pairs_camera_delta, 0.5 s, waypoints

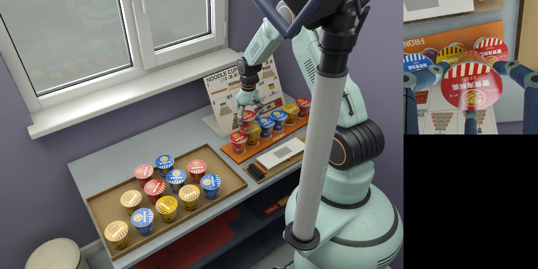R 194 -72 1367, 5 76 64, -100 -1 10, 69, tips 0 -41 146, 37 22 146, -37 21 146. Base. Camera 1014, -4 -76 -65

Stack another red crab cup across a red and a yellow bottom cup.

position x=+0 y=+16 z=+16 rotation rx=-0.5 ry=+0.1 rz=+0.0 grip=-15 thumb thumb_x=+0 thumb_y=+9 thumb_z=-2 index index_x=-13 index_y=-7 index_z=-3 middle middle_x=+13 middle_y=-7 middle_z=-3 | base forward=+0 left=+0 turn_left=+0.0
